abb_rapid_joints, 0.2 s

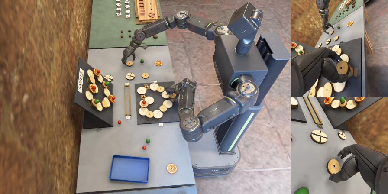R joints 73 57 -91 68 106 -38 -31, 611 -370 31, 0 0 -100, 86 50 0, 59, tips 13 3 104, 20 74 105, 5 75 105, -8 34 56, -18 32 50. L joints 79 30 -104 131 37 -63 65, 358 -30 67, 0 0 -100, -65 76 0, 40, tips 13 -11 104, 19 -64 105, 5 -64 106, -9 -36 47, -18 -35 43. Torso joints 693. Base. Camera 598 868 1259, -5 -60 -80, -100 7 1
T_ROB_R: MoveAbsJ [73.4,57.3,-91.3,67.7,106.0,-38.2,-30.5], vmax, fine, tool0;
T_ROB_R: g_MoveTo 58.6;
T_ROB_R: Set_thumb [12.7,3.3,104.4];
T_ROB_R: Set_index [20.2,74.4,105.3];
T_ROB_R: Set_middle [5.1,74.7,105.3];
T_ROB_R: Set_ring [-8.2,33.6,55.6];
T_ROB_R: Set_little [-17.6,32.5,49.9];
T_ROB_L: MoveAbsJ [79.3,29.9,-103.9,131.2,36.7,-62.6,64.6], vmax, fine, tool0;
T_ROB_L: g_MoveTo 40.4;
T_ROB_L: Set_thumb [12.7,-11.0,104.4];
T_ROB_L: Set_index [19.4,-64.0,105.2];
T_ROB_L: Set_middle [5.0,-64.1,105.5];
T_ROB_L: Set_ring [-8.7,-35.7,47.3];
T_ROB_L: Set_little [-18.2,-34.8,42.7];
Set_torso [693.3];
Set_base [0.0,0.0,0.0];

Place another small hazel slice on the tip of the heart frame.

T_ROB_R: Set_thumb [12.7,3.2,104.4];
T_ROB_R: Set_index [20.2,74.6,105.2];
T_ROB_R: Set_middle [5.0,74.6,105.2];
T_ROB_R: Set_ring [-8.2,33.7,55.6];
T_ROB_R: Set_little [-17.4,32.4,49.9];
T_ROB_L: MoveAbsJ [78.4,29.8,-104.3,130.5,35.6,-62.2,64.6], vmax, fine, tool0;
T_ROB_L: g_MoveTo 25.7;
T_ROB_L: Set_thumb [13.9,-27.9,101.6];
T_ROB_L: Set_index [18.9,-55.6,104.4];
T_ROB_L: Set_middle [5.5,-55.8,103.9];
T_ROB_L: Set_ring [-9.0,-35.1,47.0];
T_ROB_L: Set_little [-17.9,-34.8,42.6];
